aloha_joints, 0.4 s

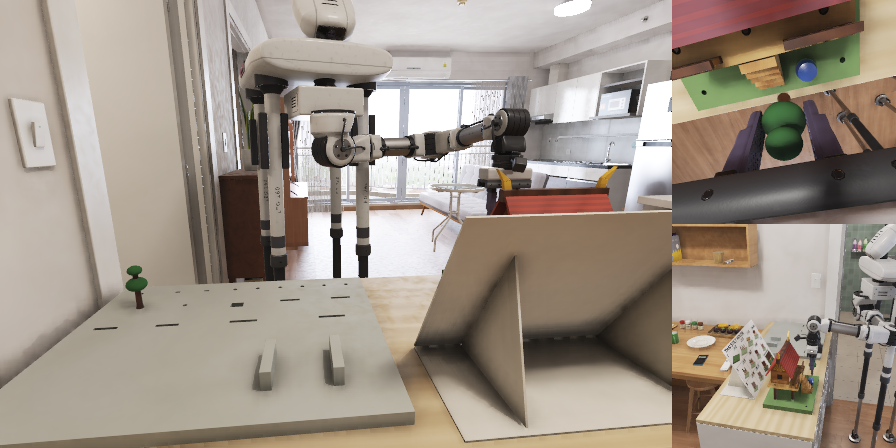R joints -98 90 82 111 -94 -98 3, 577 316 168, 0 -1 -100, -27 -96 1, 39. Torso joints 684. Base. Camera 1195 -348 344, -91 34 -23, 35 94 -1
[-1.716, 1.577, 1.428, 1.931, -1.638, -1.704, 0.048, 0.35, 0.684, 0.000, 0.000, 0.000]

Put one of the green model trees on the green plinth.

[-1.629, 1.584, 1.459, 1.548, -1.584, -1.683, 0.347, 0.30, 0.681, 0.000, 0.000, 0.000]
